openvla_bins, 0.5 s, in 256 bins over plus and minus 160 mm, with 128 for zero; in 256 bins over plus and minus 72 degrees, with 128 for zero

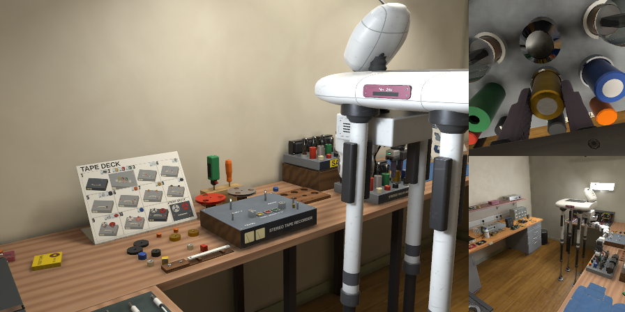R 765 85 1993, 3 98 21, 85 -14 52, 34. Base. Camera 610, -3 -98 -21

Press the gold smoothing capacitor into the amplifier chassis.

128 137 130 128 128 128 55 128 128 128
